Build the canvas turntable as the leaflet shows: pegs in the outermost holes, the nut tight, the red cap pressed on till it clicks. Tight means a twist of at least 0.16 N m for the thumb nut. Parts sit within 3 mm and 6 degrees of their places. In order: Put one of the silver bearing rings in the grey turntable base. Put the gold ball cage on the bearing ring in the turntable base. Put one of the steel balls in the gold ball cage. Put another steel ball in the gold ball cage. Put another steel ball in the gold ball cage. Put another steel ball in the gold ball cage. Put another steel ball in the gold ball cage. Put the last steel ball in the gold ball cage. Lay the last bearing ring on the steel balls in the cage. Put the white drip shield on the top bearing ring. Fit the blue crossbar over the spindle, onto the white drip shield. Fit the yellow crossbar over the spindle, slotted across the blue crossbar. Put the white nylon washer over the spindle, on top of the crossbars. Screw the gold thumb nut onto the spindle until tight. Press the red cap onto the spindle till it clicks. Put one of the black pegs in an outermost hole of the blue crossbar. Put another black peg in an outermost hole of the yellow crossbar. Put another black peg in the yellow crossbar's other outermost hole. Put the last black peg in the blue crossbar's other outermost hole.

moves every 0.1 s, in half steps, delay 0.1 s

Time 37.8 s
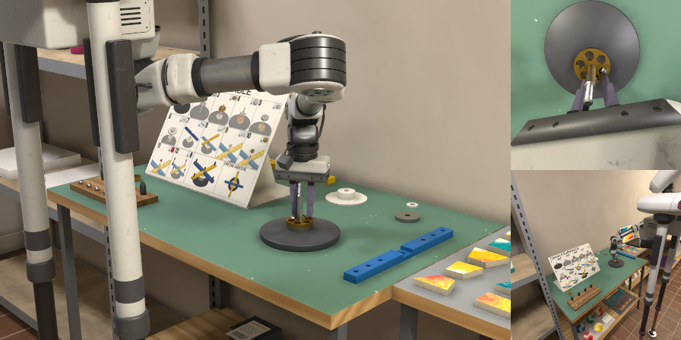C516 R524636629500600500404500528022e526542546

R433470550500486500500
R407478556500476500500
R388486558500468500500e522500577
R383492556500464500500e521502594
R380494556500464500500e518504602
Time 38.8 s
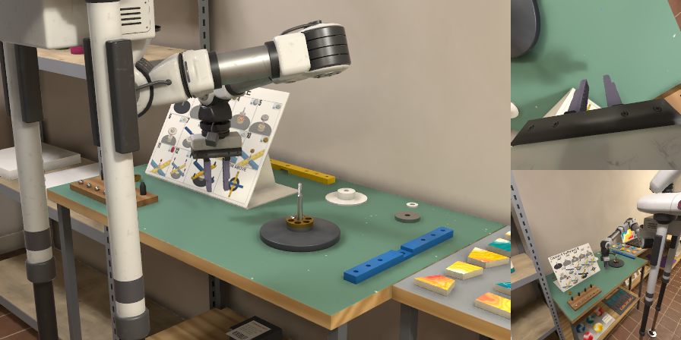C516 R471630656500600500403500475028e531543595

R381500557500468500500e466518639
R381500557501470501500e453520636
R381502557501472501500e443520629
R381502557501472501500e433520623
R383504559500472500500e424520617
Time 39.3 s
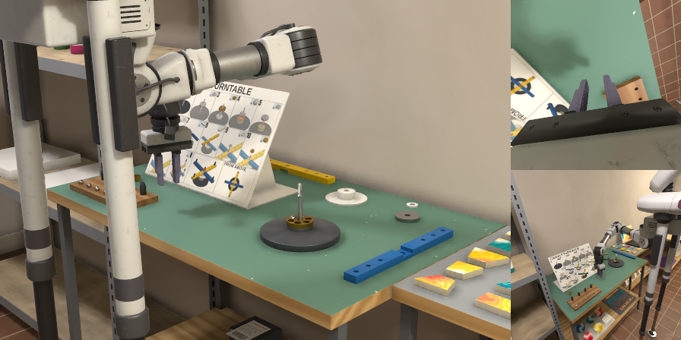C516 R441630670500600500413500451028e518547628

R383504559500474500500e415518609
R384506560500478500500e410518600
R386506558501478501500e406518590
R397506555501482501500e410514573
R412506544501484501500
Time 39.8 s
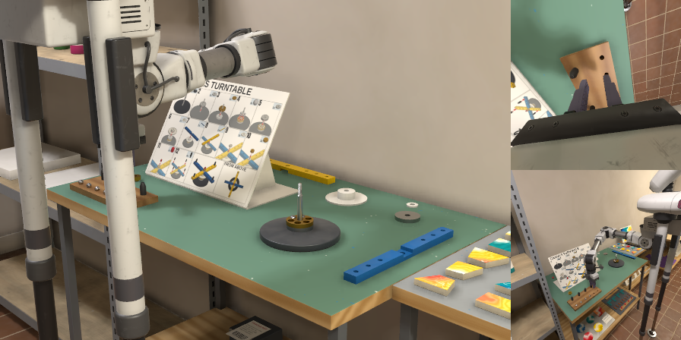C516 R413632684500600500424500435028e494552652

R438504533501490501500
R463500520501492501500
R484502509
hold
hold
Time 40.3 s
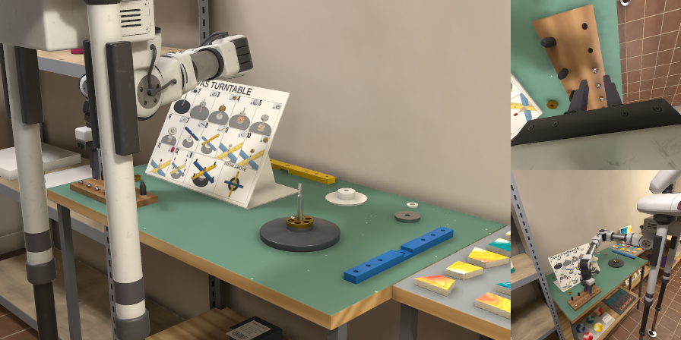C516 R404632689500600500428500430028e486554658

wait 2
R500526503
R500552503499502499500
R499558501e486524506
R500542500e490512505
R500522500e500506500
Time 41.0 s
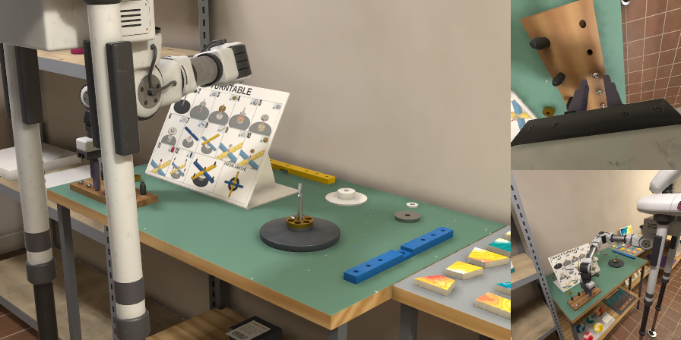C516 R403641689500600499428500431028e484558659

Re500508500
hold
R500500500501500499472
hold
hold
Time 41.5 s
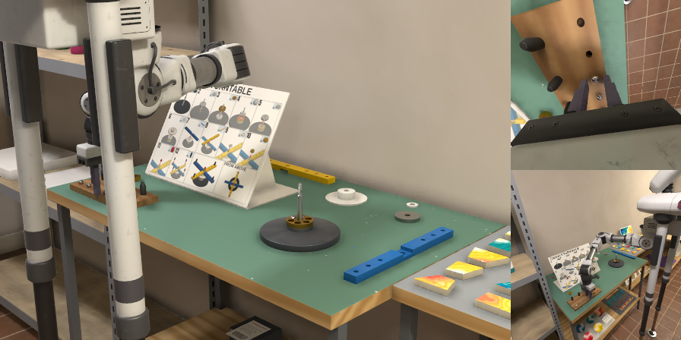C516 R404643689501600500428501431028e484559659

hold
hold
hold
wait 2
R503478500
R510458495500498500500
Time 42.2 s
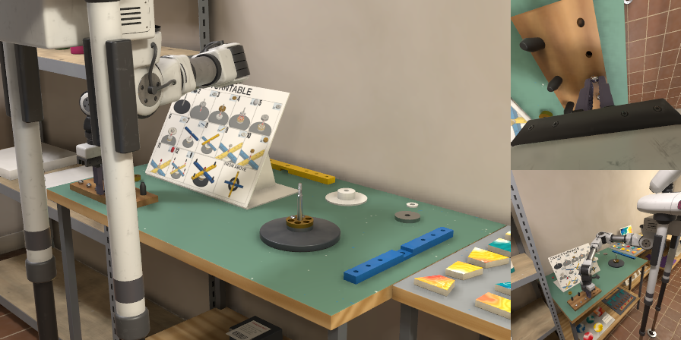C516 R404642689501600500428501431012e484558659

R533458481500492500500
R559474464500484500500
R586488449499478501500e579476445
R604490438499474501500e594474426
R615492432499472499500e597472413
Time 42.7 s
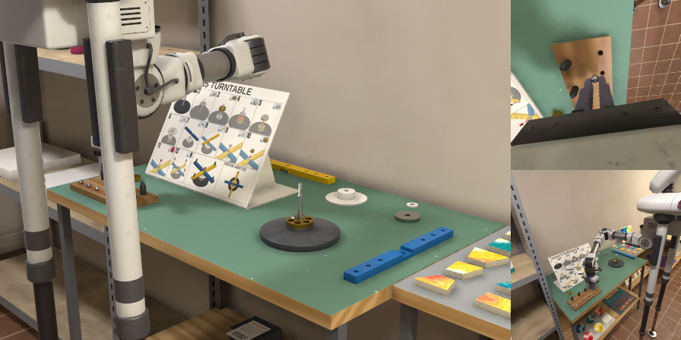C516 R420635680500600500438500421012e500552648

R617490430499470499500e595474400
R615492432499470499500e585468394
R615492432499470499500e579468383
R615492432500470500500e568466373
R617492430500470500500e562462362
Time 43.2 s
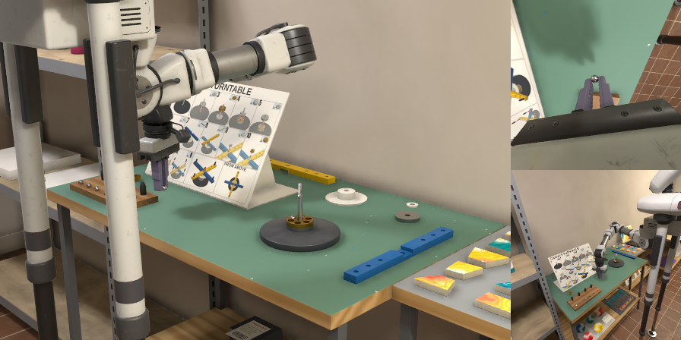C516 R449633663500600500461500408012e522544620

R615492429499470499500
R614492427499470499500
R611492428499470499500
R612490426500468500500e505460348
R611492425500468500500e491456352
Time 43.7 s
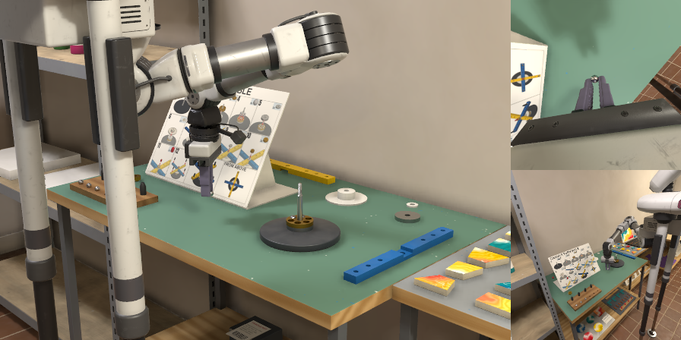C516 R474631647500600500483500401012e530538590

R611492422500468500500
R609492421501466499500e470480354
R608492422500466497500e467506354
R595494430499468499500
R582496439499474499500
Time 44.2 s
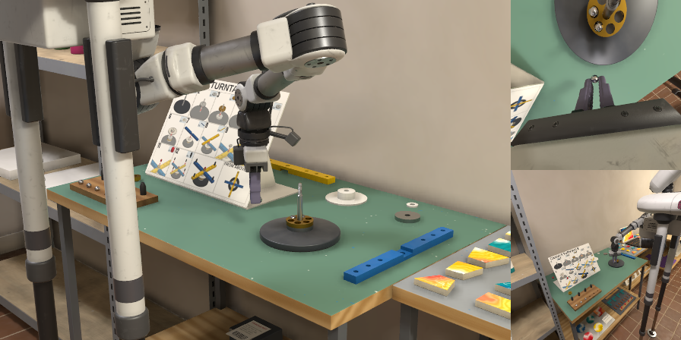C516 R504629626500600500514500401012e524532547

R559496456499480499500
R537498471500488500500
R516498488500494500500
R505500497
hold
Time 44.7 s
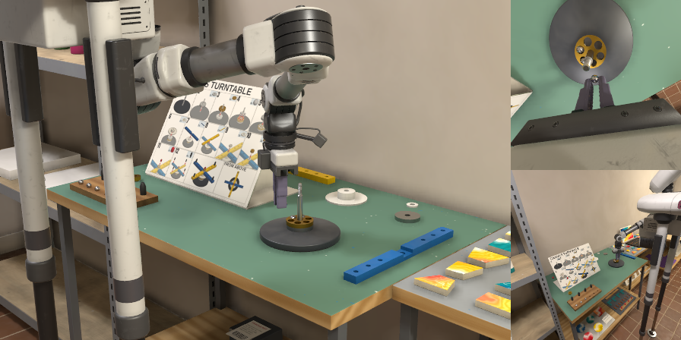C516 R512628619500600500524500403012e520531538

R500500500
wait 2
R516522503
R529542507e515526513
R524548506e515528513
R511534502500500500515
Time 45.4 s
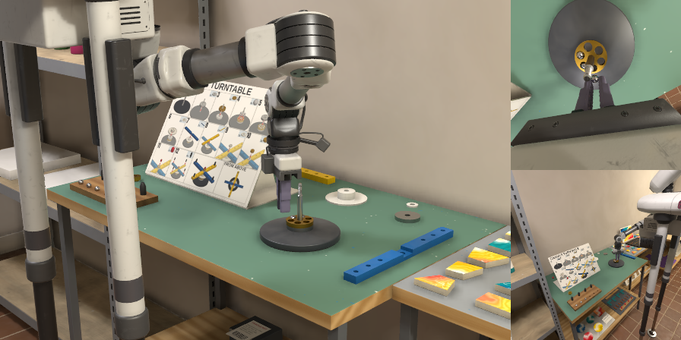C516 R516634620500600500524500403012e522535540

R500518500500500500510
R500506500
hold
hold
R500500500
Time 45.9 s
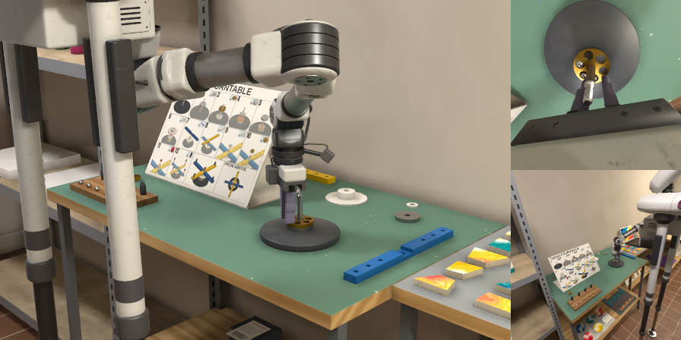C516 R517637620500600500524500403022e522537541

hold
hold
R478490512
R452478524
R422470542500502500500
R402470555500506500506e526492569
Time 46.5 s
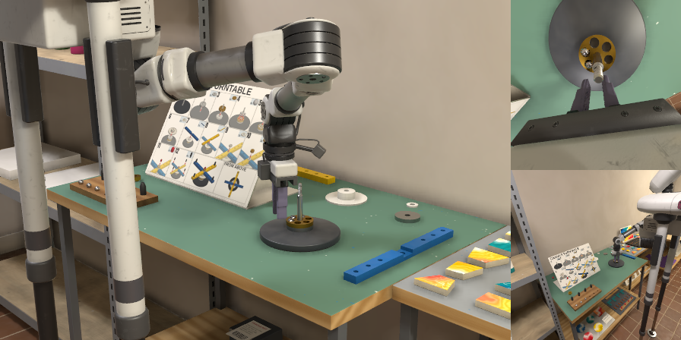C516 R508633625500600500523500403022e524536545

R390478565500512500500e533500597
R387486568500516500500e533510619
R388492571500520500500e531524630
R388496574501520501500e523528639
R389500575500522503500e509532651
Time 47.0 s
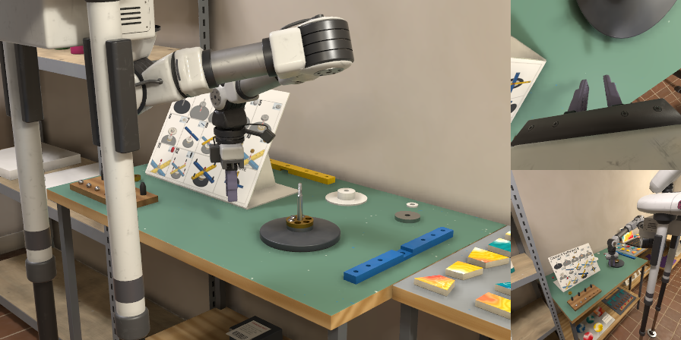C516 R481630641501600500510500400028e531539575

R389500575499522501500e498532654
R388500574500522500500e481532658
R386500573500522500500e469530655
R388502574501522501500e453530648
R389504575501522501500e442528639
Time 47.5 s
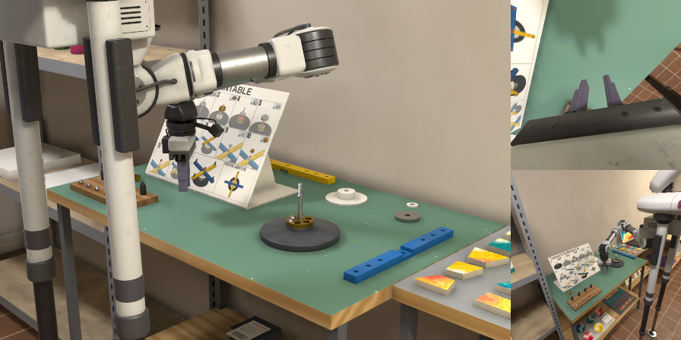C516 R452630660500600500491500400028e525546614

R388504574501522501500e430530631
R389502572500522500500e422526623
R389504572500522500500e414522614
R391506574501522501500e409522601
R389506575501522501500e404518591
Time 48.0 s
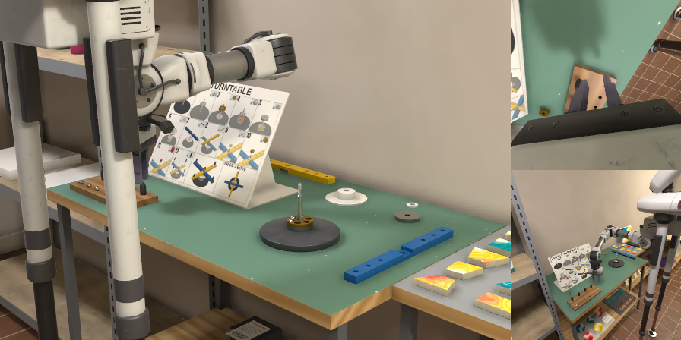C516 R424631678501600500472500404028e505552644

R389506572501520501500e402522582
R400504566501518501500e407514567
R417506557501516501500
R443504540501512501500
R464502525503508500500
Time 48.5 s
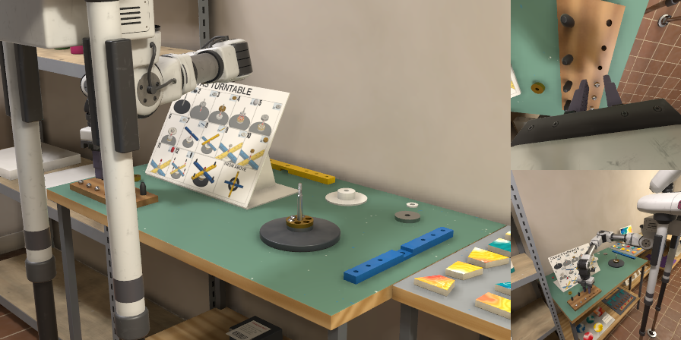C516 R403633692500600499458499409028e486556658

R484502512
hold
R501500501500500500500
hold
hold
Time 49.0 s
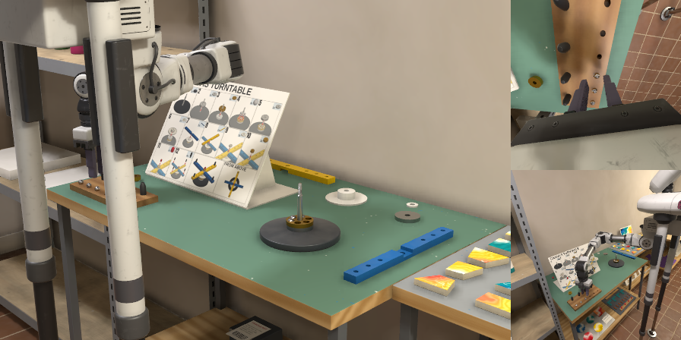C516 R400633694500600500456500410028e481557660

hold
R500524500
R501548499499500501500
R501556499e497526500
R501540499
R499520499
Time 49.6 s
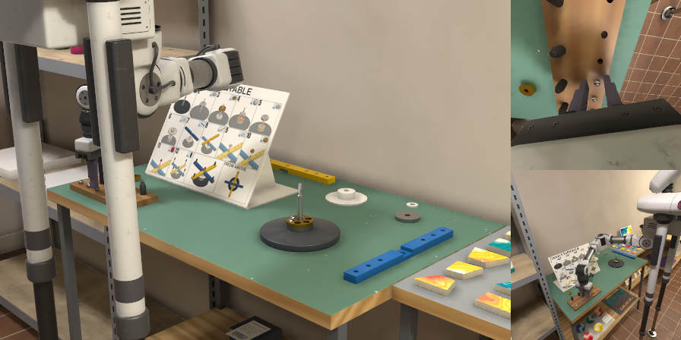C516 R400642694500600500456500410028e480562660

hold
R501500501
R501500501500500500472
hold
hold
hold
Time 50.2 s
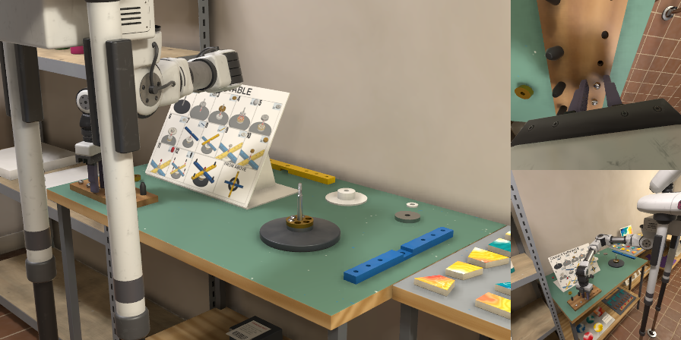C516 R400643694500600500456500410028e480562660

R500502500
hold
hold
hold
R501476499
R508452494
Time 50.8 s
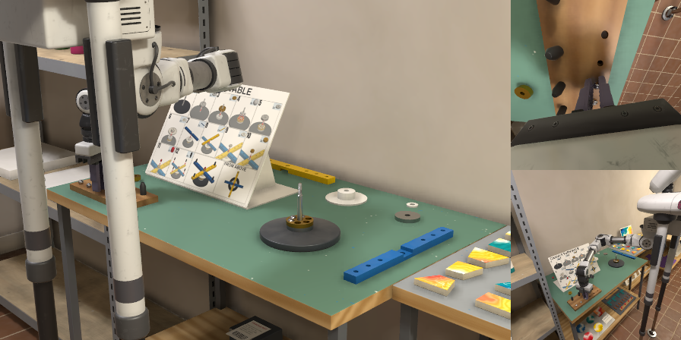C516 R400642694500600500456499410012e481562660

R529442483500502500500
R555456466500504500500e556466470
R582474450500506500500e581474452
R602488438500506500500e594480434
R613496432497506500500e603484418
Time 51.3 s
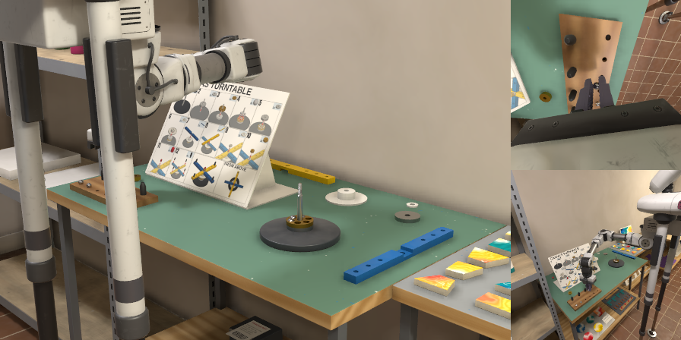C516 R415632685500600501453500412012e497555651

R614496430497508500500e600482410
R614496430499508499500e592482400
R614496430499508499500e588480391
R614496430499506499500e577482381
R613494432500506500500e571478370
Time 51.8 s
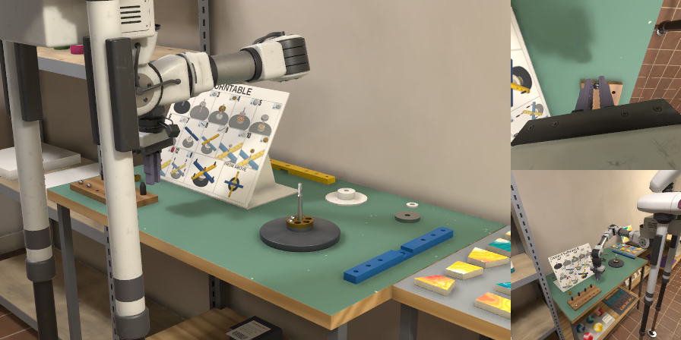C516 R443631668500600500448500415012e520550625

R611496430500508500500e561478364
R611494428500508500500e548470357
R611498425499508499500
R609496423499508499500
R606494421499510499500
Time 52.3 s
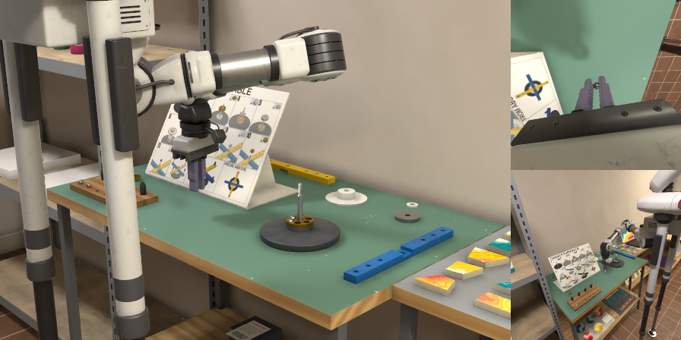C516 R471630650499600500442500419012e532544588

R605496419499510499500e496470343
R602496417500510500500e479468347
R600496415500510500500e465470356
R597496413500510500500e456474358
R597496410499510499500e447476374
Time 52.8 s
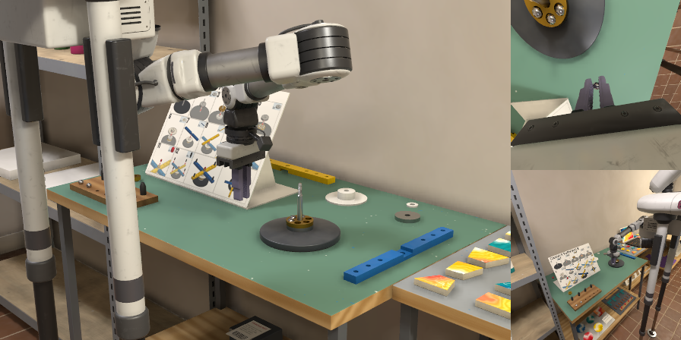C516 R497628629499600500435500424012e526538550

R597496410499512499500e441478383
R593496412499512499500e439482397
R581498422500510500500e446486419
R566500436500508500500
R545504459
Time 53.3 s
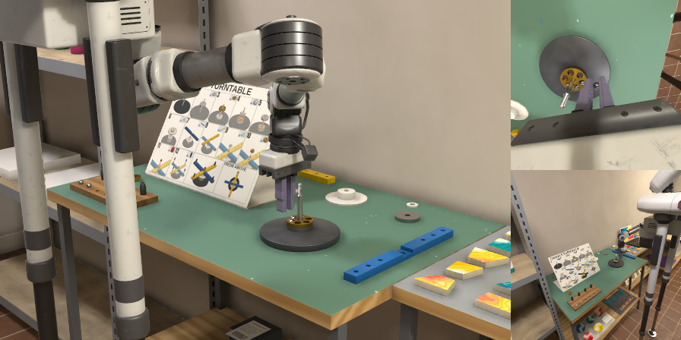C516 R518628609499600500429499430012e513534526

R524510479499502499500
hold
R501504499
hold
hold
R500500500
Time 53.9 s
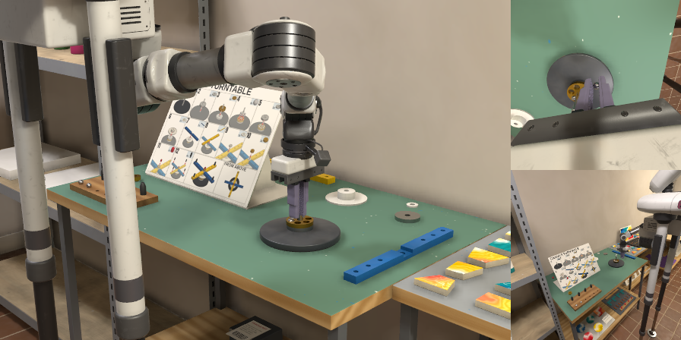C516 R521629606500600500428499430012e512534524

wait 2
R512506522
R525514544501500499500
R531524558
R530528554e538526548
R520528534e526520534
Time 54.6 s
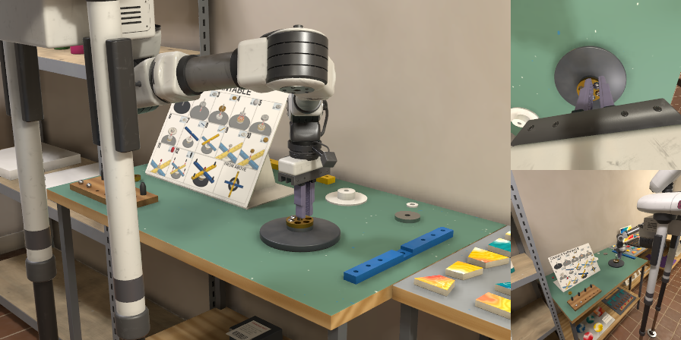C516 R526633616500600500428500430012e519539533

R509526516501500499515e514514518
R503518503500500500510
hold
hold
hold
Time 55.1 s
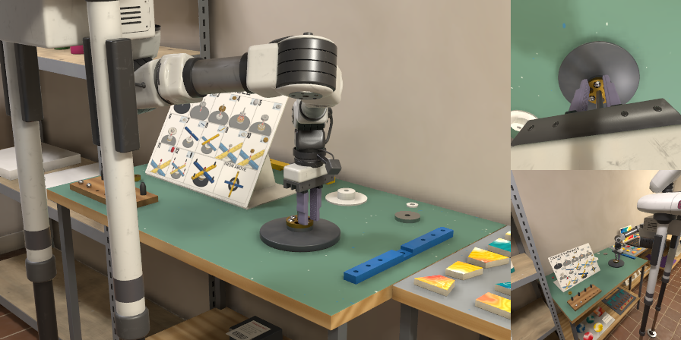C516 R528637618500600500428500430022e521541536

hold
hold
hold
R503472497
R504440493
R500402494
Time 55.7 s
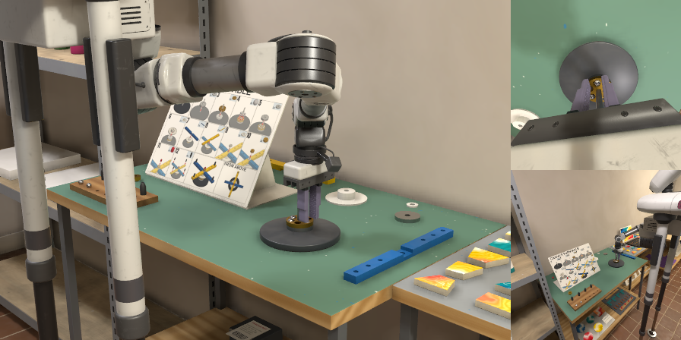C516 R528632617500600500428500430022e519538534

R486384501e471432485
R457392521e483446498
R429416541e504482514
R403456560e526502543
R390488571501500501506e539502573
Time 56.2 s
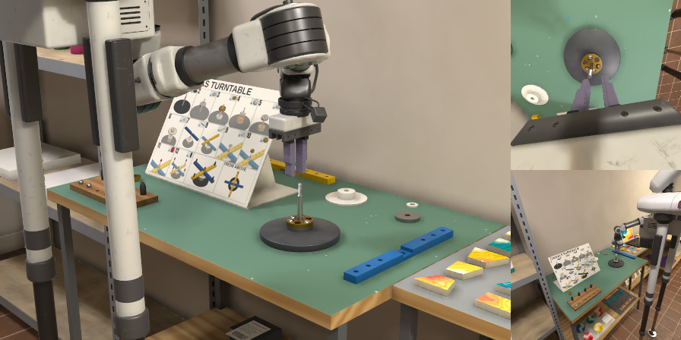C516 R518609621500600500428500430022e516529533

R384512576e546498601
R382522577e547498618
R381528576e544506636
R384526576499500501500e538510647
R384524576e525514657
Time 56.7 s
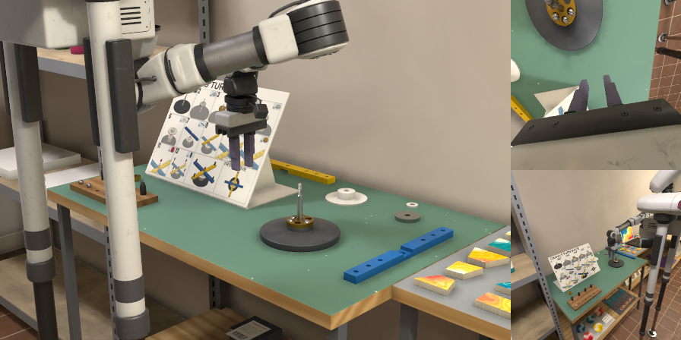C516 R487614642501600500428500431028e528529566

R385524574e510516662
R384524576e496522666
R384524576e480522665
R384524576e466524660
R385522574e453528651
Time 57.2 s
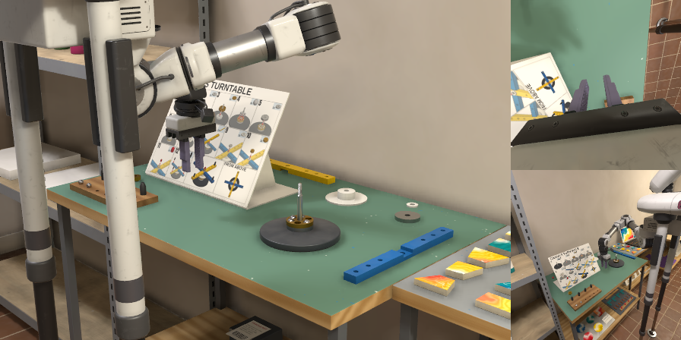C516 R458620660500600500428500431028e525534608

R384520576e437526645
R384520576e426528636
R384520576e417528625
R386520575e414530611
R386520575e408528600
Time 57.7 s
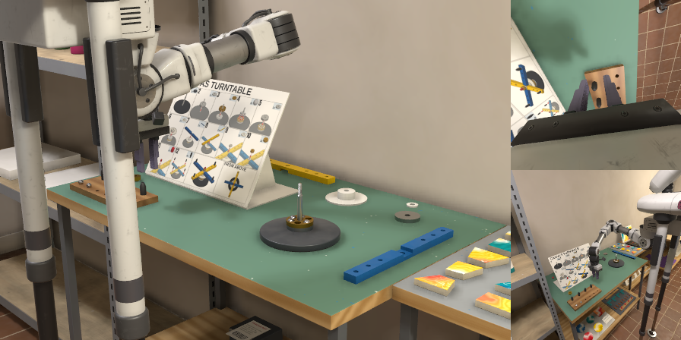C516 R428625679501600500428500431028e506541641

R385522574e399532592
R384520576e394534582
R386520575e390528571
R396516571
R411514560
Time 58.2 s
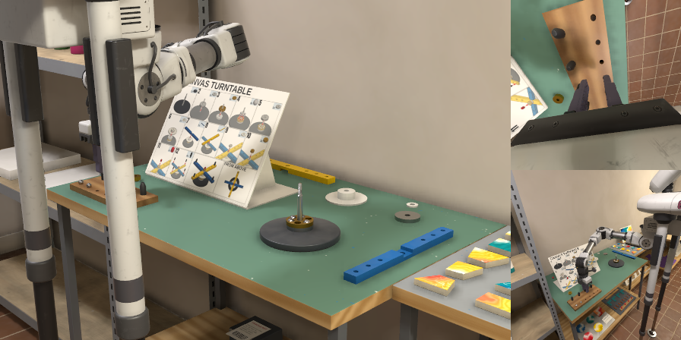C516 R400630697501600499428500431028e479549661

R436510544
R460506529
R484502515
hold
hold
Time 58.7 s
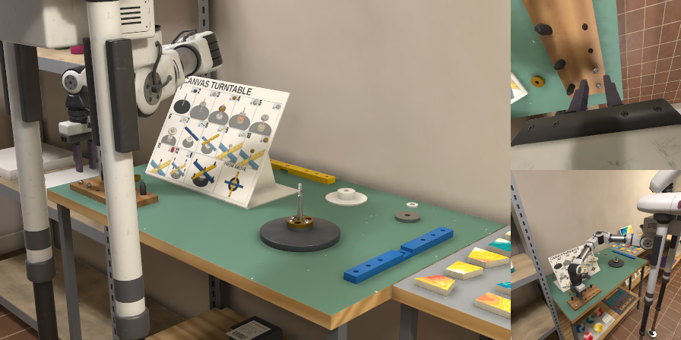C516 R390632703500600500428500431028e469553665

R501500501
hold
hold
R500528500501500501500e500508500
R499554501e495522503
R499558501e493528502
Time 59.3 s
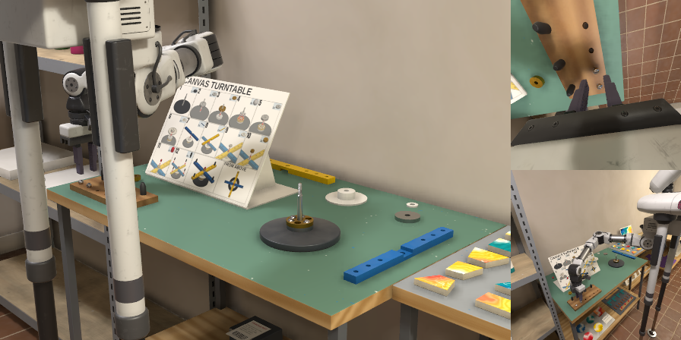C516 R390635703500600500428500431028e469553665

R499540501e493522502
R499522499
hold
R500502500
R500500500500500500472
hold
R500500500
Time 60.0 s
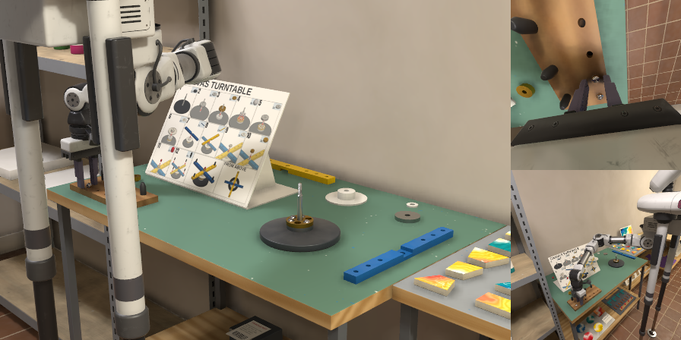C516 R390643704500600500428500431028e467558665

hold
hold
hold
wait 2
R503478500500502500500
R511458497500504500500
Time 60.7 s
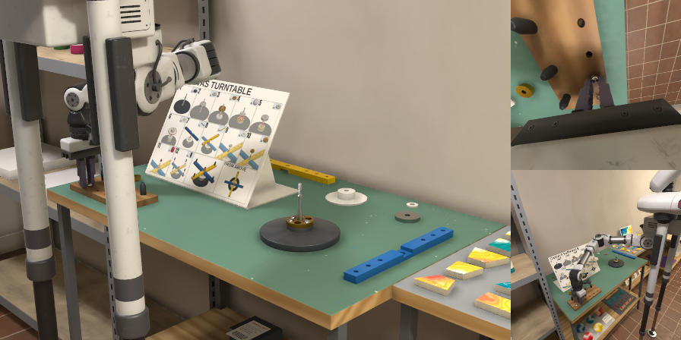C516 R390643703500600500428500431012e468557665

R534452483500514500500e543466485
R563464465500528500500e565466475
R592470451500540500500e594466458
R607470443499548501500e606464445
R617472439497550500500e608466433
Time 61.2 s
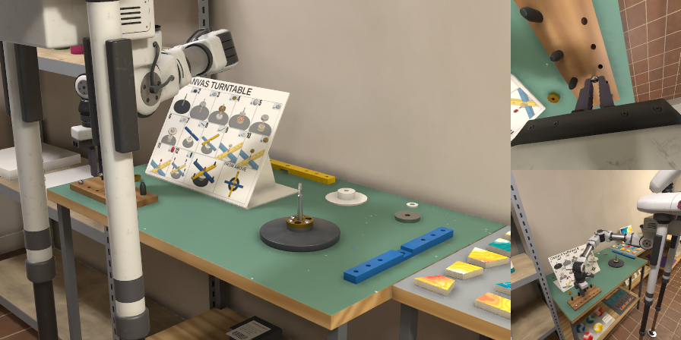C516 R404633697500600502415500447012e486549657

R618472437497552500500e604462424
R618472437497552500500
R618472437497552500500
R618470437497552500500e589466395
R618470437499552499500e580462387
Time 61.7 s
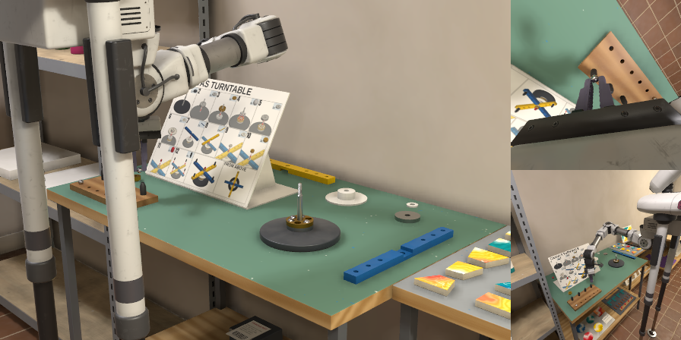C516 R434626681499600501401499489012e511540635

R617472436499550499500e571462379
R617472436500550500500e561464369
R617472436499550501500e552468361
R617472436497550500500e542470358
R617472436499548499500e528474358
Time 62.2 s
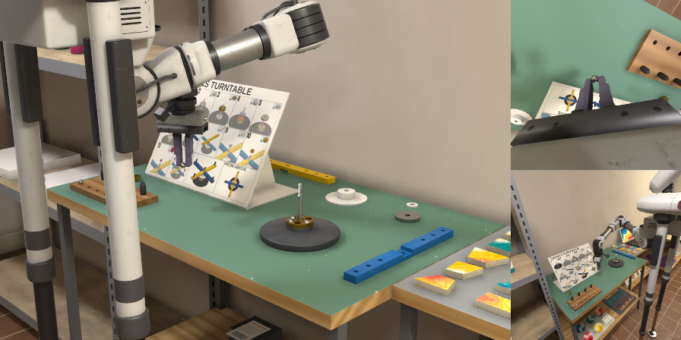C516 R463618665499600501406499533012e527532602

R615472434499548499500e515474358
R615474432500546500500e504478355
R614474433500546500500e502512357
R614474433500546500500e494522363
R614474433497546500500e483510375
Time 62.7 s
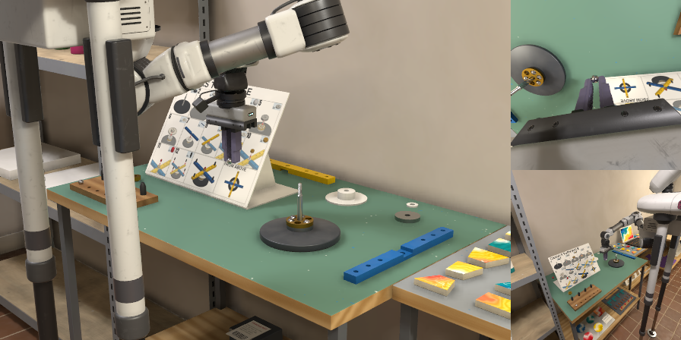C516 R492611649499600501427499568012e529531566

R615472432499546499500e470492390
R615474432499546499500e467492403
R614486433500546500500e466494415
R611506433500546500500e471504434
R593544444499538499500e485520454
